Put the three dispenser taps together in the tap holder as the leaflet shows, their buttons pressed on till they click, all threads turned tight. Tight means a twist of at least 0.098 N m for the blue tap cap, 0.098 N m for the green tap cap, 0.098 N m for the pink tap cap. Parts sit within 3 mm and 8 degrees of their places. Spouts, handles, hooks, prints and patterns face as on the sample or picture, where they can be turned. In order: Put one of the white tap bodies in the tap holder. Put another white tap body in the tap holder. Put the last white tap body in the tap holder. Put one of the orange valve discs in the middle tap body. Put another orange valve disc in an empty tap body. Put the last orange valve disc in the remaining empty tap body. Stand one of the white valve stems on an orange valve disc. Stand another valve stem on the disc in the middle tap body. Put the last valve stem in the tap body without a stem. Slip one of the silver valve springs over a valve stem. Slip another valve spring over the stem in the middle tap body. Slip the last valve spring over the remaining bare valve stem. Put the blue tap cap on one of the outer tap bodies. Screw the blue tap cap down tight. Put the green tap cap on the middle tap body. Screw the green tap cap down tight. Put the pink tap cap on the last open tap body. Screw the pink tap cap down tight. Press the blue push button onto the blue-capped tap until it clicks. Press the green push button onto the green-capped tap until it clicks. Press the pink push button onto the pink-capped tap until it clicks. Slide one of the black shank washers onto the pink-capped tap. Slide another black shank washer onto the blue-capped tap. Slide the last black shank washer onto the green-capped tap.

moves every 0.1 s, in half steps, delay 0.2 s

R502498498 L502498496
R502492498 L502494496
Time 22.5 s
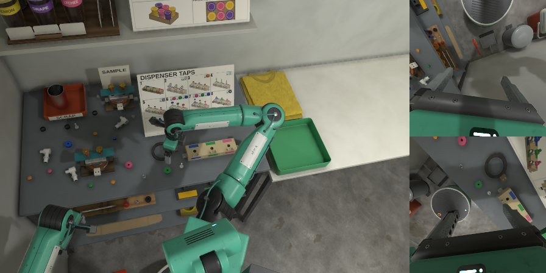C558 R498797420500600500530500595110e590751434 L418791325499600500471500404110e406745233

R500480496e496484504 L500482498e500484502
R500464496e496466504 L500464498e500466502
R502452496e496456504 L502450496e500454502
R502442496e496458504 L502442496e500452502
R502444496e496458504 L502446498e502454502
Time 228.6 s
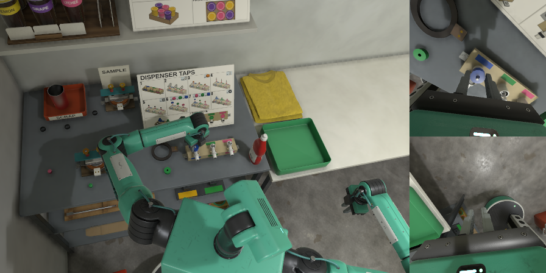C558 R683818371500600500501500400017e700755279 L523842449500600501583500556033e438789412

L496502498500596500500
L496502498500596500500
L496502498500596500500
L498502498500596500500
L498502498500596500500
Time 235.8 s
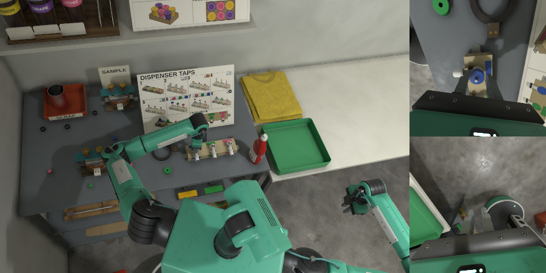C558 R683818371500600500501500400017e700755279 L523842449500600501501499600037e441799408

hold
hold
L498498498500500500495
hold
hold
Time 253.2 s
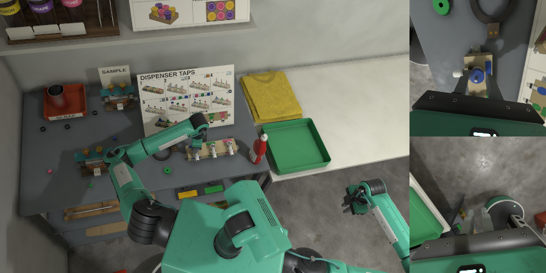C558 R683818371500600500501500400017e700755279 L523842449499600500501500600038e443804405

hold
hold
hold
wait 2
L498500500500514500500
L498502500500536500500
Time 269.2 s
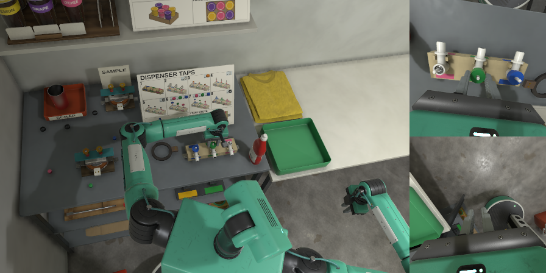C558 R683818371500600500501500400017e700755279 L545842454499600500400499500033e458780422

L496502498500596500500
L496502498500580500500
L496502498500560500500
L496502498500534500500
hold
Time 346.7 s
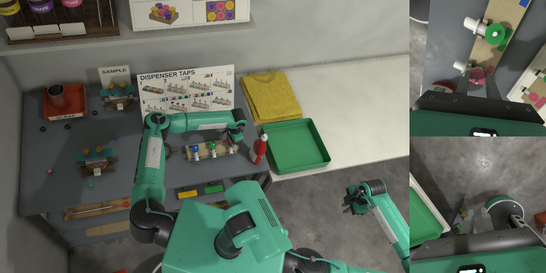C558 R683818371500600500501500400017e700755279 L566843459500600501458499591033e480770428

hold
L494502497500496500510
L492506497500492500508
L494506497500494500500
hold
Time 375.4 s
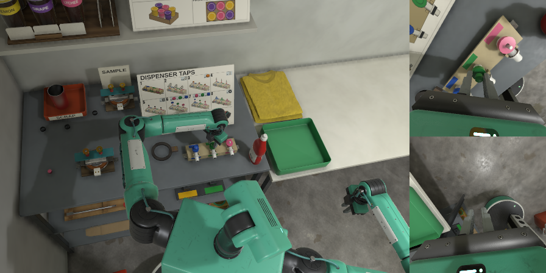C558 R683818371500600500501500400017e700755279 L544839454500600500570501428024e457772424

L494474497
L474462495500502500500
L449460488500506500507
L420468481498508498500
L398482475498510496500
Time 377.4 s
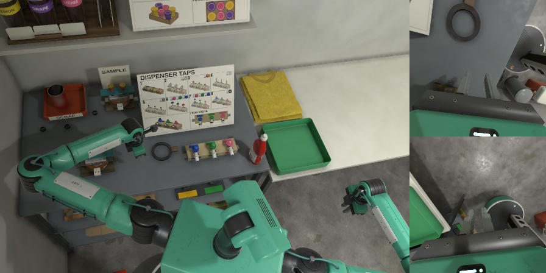C558 R683817371500600500501500400017e700755279 L456828424510599498535494407031e386753361

L391496462500518496500e478474403
L391496464500518496500
L391496468500518496500
L388498472500518496500
L390502474501520494500
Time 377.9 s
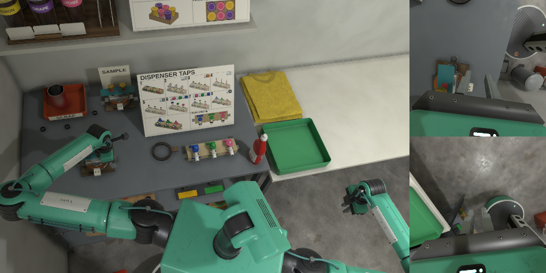C558 R683817371500600500501500400017e700755279 L427827415513599496520494402031e381745337

L388504480503520494500e499496452
L387506486503520494500
L386510492503520494500
L388516494502520496500
L389520502502522496500
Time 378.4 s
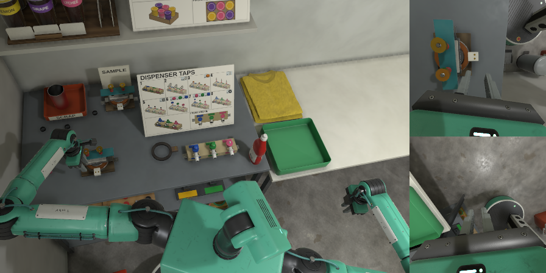C558 R683817371500600500501500400017e700755279 L398828410518598495502494400031e381743326

L390524508503522494500e499514530
L392532516505522494500e499522542
L399536521505522494500e500524556
L413540521502520496500e501526564
L431540521502516496500
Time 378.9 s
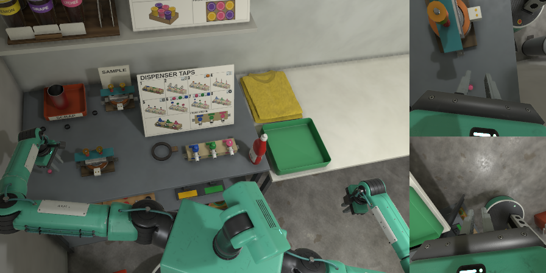C558 R683817371500600500501500400017e700756279 L369836413523597493482497402031e381747334

L454540515504512498500
L473534509504510498500
L488524503502506500500
L496516502500504500500
hold
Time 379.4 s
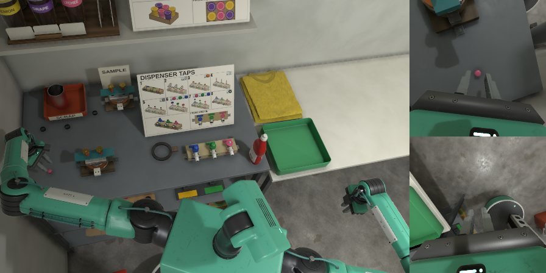C558 R683817371500600500501500400017e700755279 L358845417525597493472500404031e382750347

hold
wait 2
L500498498
hold
L501506494
L501514492
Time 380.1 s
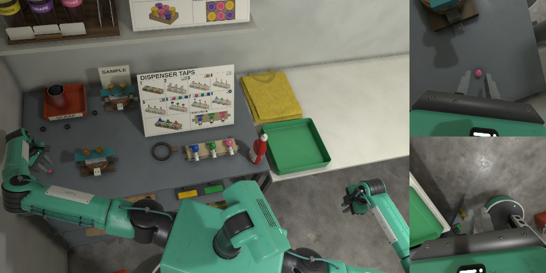C558 R683817371500600500501500400017e700755279 L358847417525597492471500404031e383751348

L501524492
L501530492
L501528494
L500524496
L500516498
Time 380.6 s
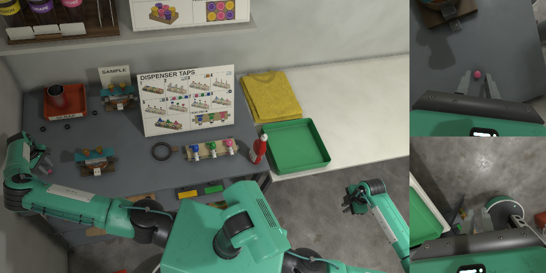C558 R683817371500600500501500400017e700755279 L358852416525597492471500404031e383751351

L500512498
L500506498
L502504498
hold
hold
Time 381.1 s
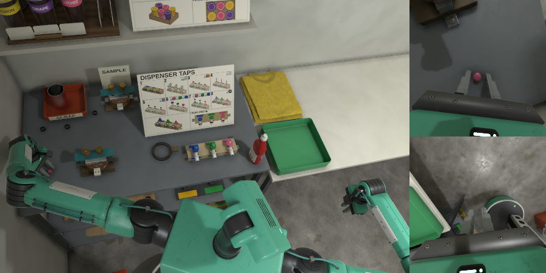C558 R683817371500600500501500400017e700755279 L358856416525597492471500404031e384752353

L500496498502500500476
hold
L500498498500500500500
hold
hold
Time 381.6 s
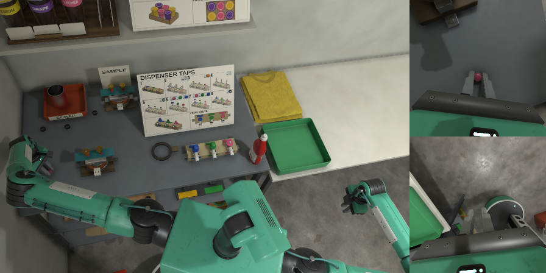C558 R683817371500600500501500400017e700755279 L358857416525597493471500404017e384752353

hold
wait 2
L502498496
L504498496
hold
hold
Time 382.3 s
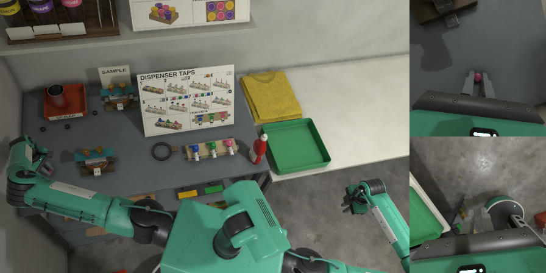C558 R683817371500600500501500400017e700755279 L358857416525597492471500404017e384752353

hold
L500486498
L502470496
L515450488
L535438476
L560438466e489482418
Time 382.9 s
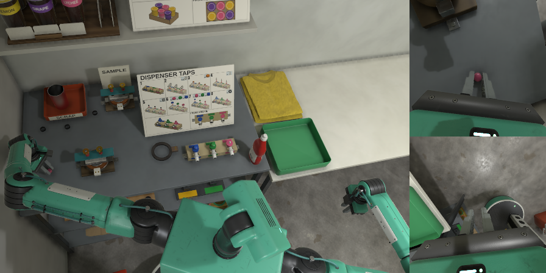C558 R683817371500600500501500400017e700755279 L359851415525597492471500404017e382750348

L585446463502500500500
L600456467
L608466474
L610474486
L613478494500500498500e500496478
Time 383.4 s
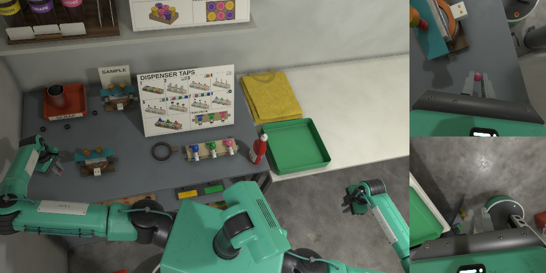C558 R683817371500600500501500400017e700755279 L380839407524597494471501404017e381744328

L613480500
L612482504
L612486510500500498500
L613486516
L610488520e500516540
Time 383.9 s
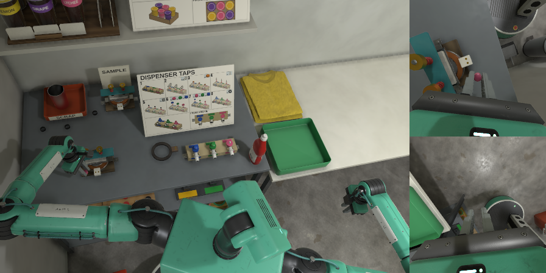C558 R683817371500600500501500400017e700755280 L410834408524597494471501404017e381743328

L610490522502500500500
L608490526
L608488526
L607490530
L607492532
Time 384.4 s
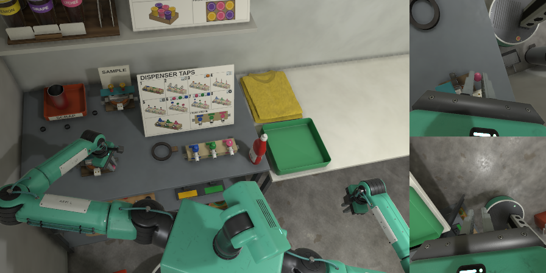C558 R683817371500600500501500400017e700755279 L439832415524597495471502404017e382747342

L607492532502500500500
L605492534
L605492534
L605492536502500498500
L605492538e547522600
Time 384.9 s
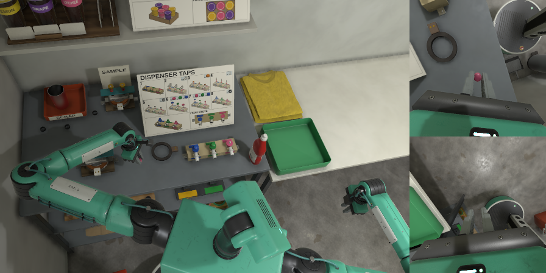C558 R683818371500600500501500400017e700755279 L467830424523597496471503404017e387754365

L605492538502500500500e555518601
L605492538e562514599
L605494538e566516594
L605494538502500500500e571520588
L605494538e575520583
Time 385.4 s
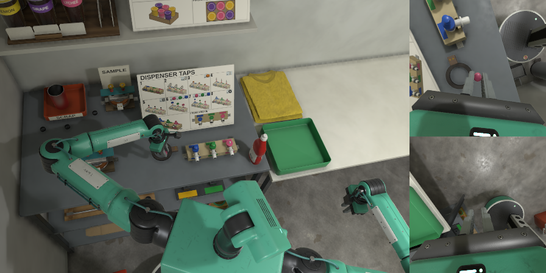C558 R683818371500600500501500400017e700755279 L495828435523597497471504404017e402759391

L605496538504500500500e584518580
L605496536e586512574
L605496536e589508568
L605496536502498498500
L605498536
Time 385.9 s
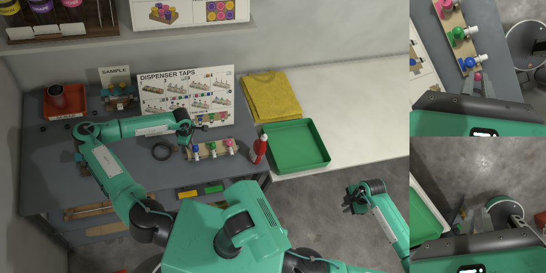C558 R683818371500600500501500400017e700755279 L523828445523597498471505404017e424763411

L605500534502500500500
L605500532502500500500
L603502529
L592504524504500498500
L576508518
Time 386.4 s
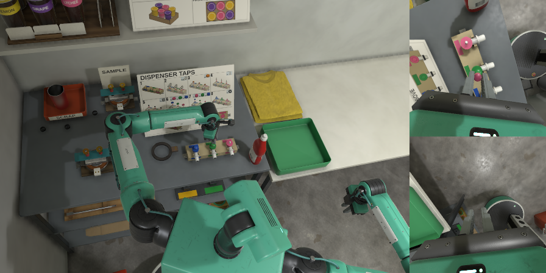C558 R683818371500600500501500400017e700755279 L551828454523597499472506404017e451766424

L557510512
L541512509
L522512504
L508512501
L500506500
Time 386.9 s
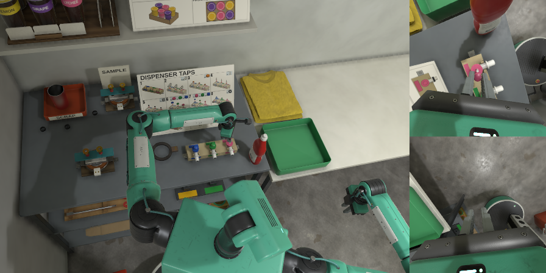C558 R683818371500600500501500400017e700755279 L566831458523597501472507404017e465768427

hold
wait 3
L496498498
L494498499
hold
hold
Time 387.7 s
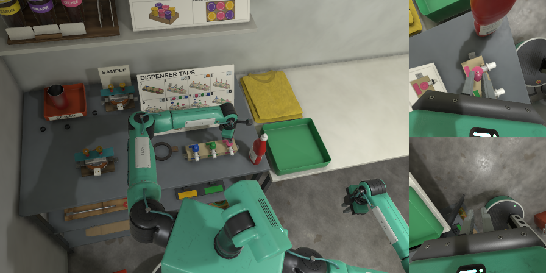C558 R683818371500600500501500400017e700755279 L566832458523597501472507404017e465769427

hold
L498500498
L500504496502500500500
L501508494
L500510496
L500510498
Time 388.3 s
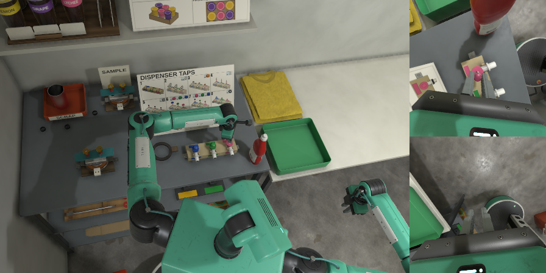C558 R683818371500600500501500400017e700755279 L566833458523597501472508404017e466769427

L500510498
L498510498
L496510498
L496508500
L498506500
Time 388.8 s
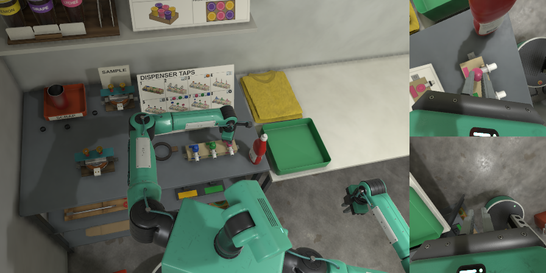C558 R683818371500600500501500400017e700755279 L566836458523597502472508404017e466771427

L498504500498500500500
L498504502494500499500
L497504506490500497500
L497504506488500497500
L498502504490500499500
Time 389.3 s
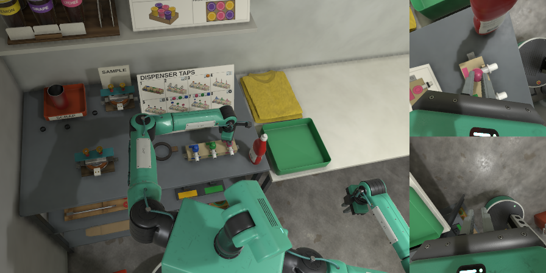C558 R683818371500600500501500400017e700755279 L566838458524597498472504404017e467772426

L498500502
hold
hold
hold
L498504500
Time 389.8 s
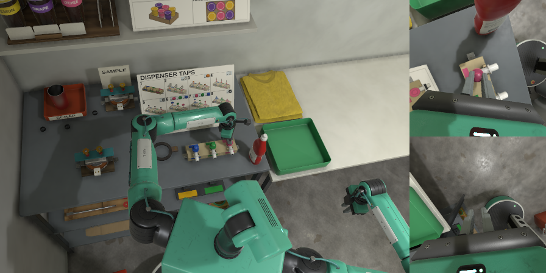C558 R683818371500600500501500400017e700755279 L566839459524597493472500404017e468773426

L498508500
L496512498
L496516498
L498518500
L498522500
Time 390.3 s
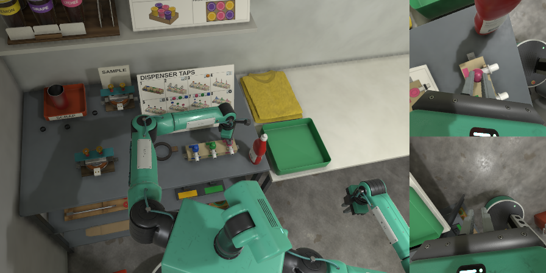C558 R683818371500600500501500400017e700755279 L566839459524597494472501404017e468773426

L496524498
L496528498
hold
hold
hold
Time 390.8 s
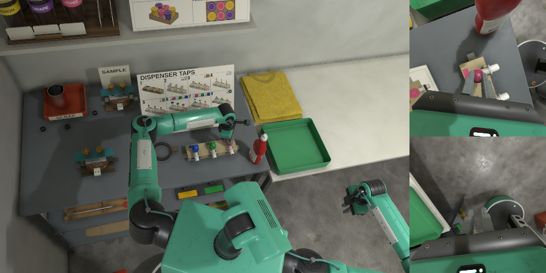C558 R683818370500600500501500400017e700755279 L567840459525597494472501404017e468774426

hold
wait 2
L496512498
L496500496
L496500496
L496500496
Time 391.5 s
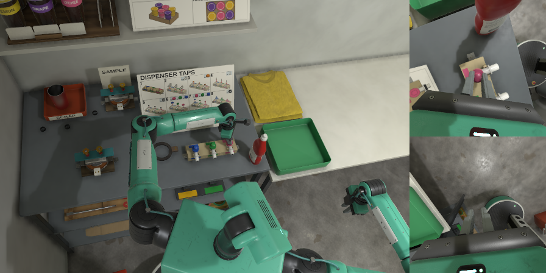C558 R683818371500600500501500400017e700755279 L567839459524597493472501404017e468773426

hold
L496500496500500500510
L498500498500500500508
L498500500
hold
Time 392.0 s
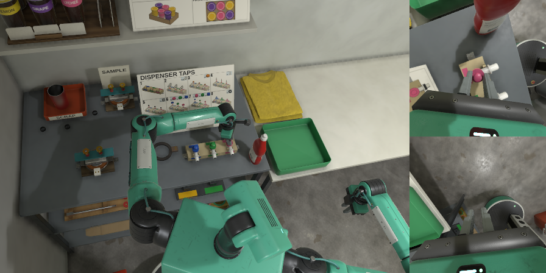C558 R683818371500600500501500400017e700755279 L566839459524597493472500404025e468773426

hold
hold
L498486498e502488502
L494474497500498500500
L476462499500492502500
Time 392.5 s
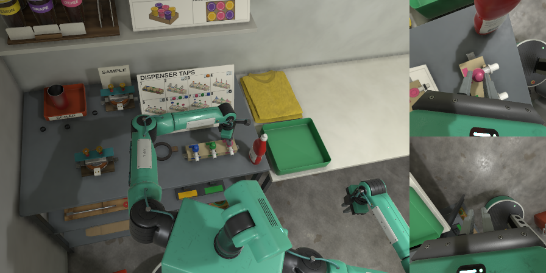C558 R683818371500600500501500400017e700755279 L566838459524597493472500404025e468772426

L449460503500484504516
L419466505501476506500
L397478507501472508500
L385488505501468508500
L385490505501468508500
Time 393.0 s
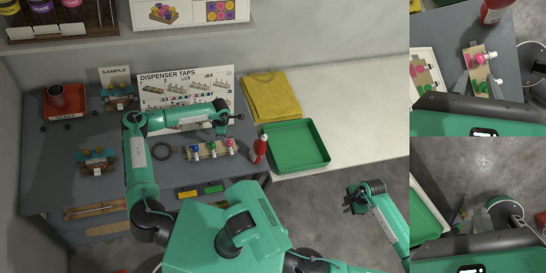C558 R683818371500600500501500400017e700755279 L552830460521598498488500401041e455766425

L385494505501468508500
L385496505503466506500
L384498507503466506500
L384498507503468506500e426484460
L384498507503468506500
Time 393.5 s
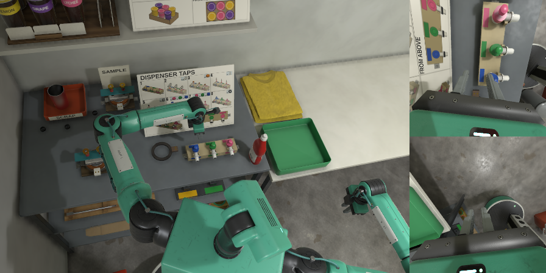C558 R683818371500600500501500400017e700755279 L522829462514599505518503402041e432763416

L385498505504468504500
L385500505506468505500
L384502507506466505500
L386500508506466503500
L386500508506468503500
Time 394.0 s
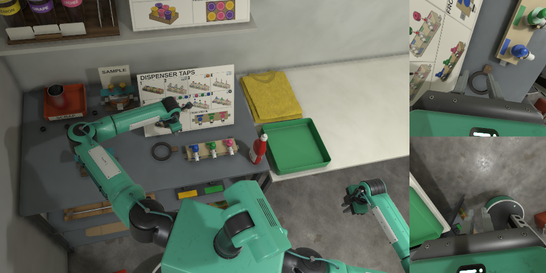C558 R683818371500600500501500400017e700755279 L492829464507599513546508411041e413760403

L387502506508468503500e450484446
L387504506508468503500
L386502508508468501500
L384502507508466501500
L384502507508466501500
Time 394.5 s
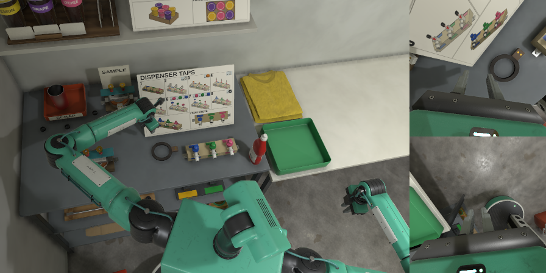C558 R683818371500600500501500400017e700755279 L462830466501598520569514429041e400758387

L387502506510468501500
L387504506510468499500
L387504506510468499500
L386504508510468499500
L386504508512468499500
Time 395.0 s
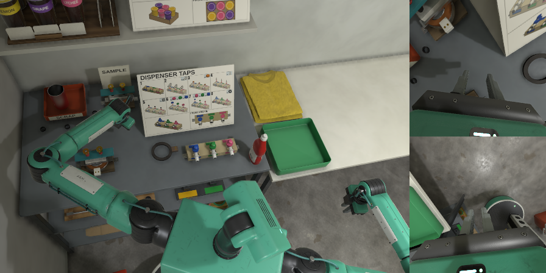C558 R683817371500600500501500400017e700755279 L432831468494596527587518454041e391756374

L386504508512468497500
L387504506512468497500
L387504506512468497500
L389506506512470497500
L388506508513470495500
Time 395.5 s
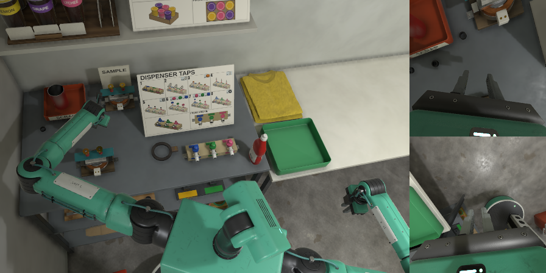C558 R683817371500600500501500400017e700755279 L402832470487593535597519483041e387754365

L386506508515470496500
L387508506515470496500
L387510506515470496500
L389510506515470494500
L389512506517470494500
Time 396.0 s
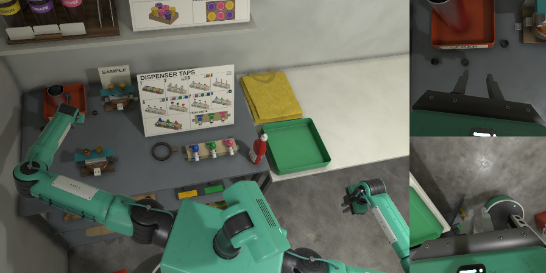C558 R683817371500600500501500400017e700756279 L372835472481589541598515512041e386754362

L389514506517470494500
L391518506515472494500
L405520506515476494500e514516538
L421522503513480495500e518516540
L443522504510484497500
